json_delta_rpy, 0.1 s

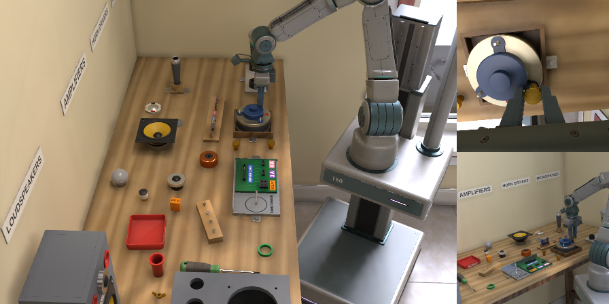R 87 -398 86, -1 -1 -100, -89 -46 1, 23. Base. Camera 1470 294 1153, -66 -39 -64, -51 86 0

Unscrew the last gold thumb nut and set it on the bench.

{"arm": {"position": {"x": 0.7, "y": 0.6, "z": 0.0}, "rotation": {"roll": -0.2, "pitch": -0.2, "yaw": 0.3}, "grip": 0.30}}
